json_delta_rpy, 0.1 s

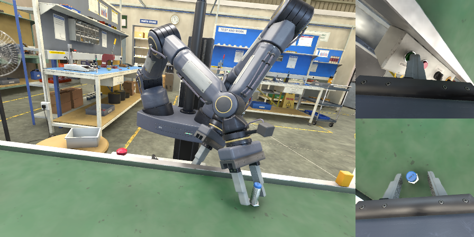R 519 299 804, 36 41 -84, 75 -66 0, 51. L 398 141 775, 41 -34 -85, 65 -54 53, 0. Camera 909 201 1089, -92 -25 -31, -29 95 10

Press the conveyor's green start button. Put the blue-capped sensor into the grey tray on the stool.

{"right": {"position": {"x": 5.1, "y": -20.0, "z": 0.1}, "rotation": {"roll": -0.1, "pitch": 0.0, "yaw": -2.3}, "grip": 0.14}, "left": {"position": {"x": 0.0, "y": -0.1, "z": -3.1}}}
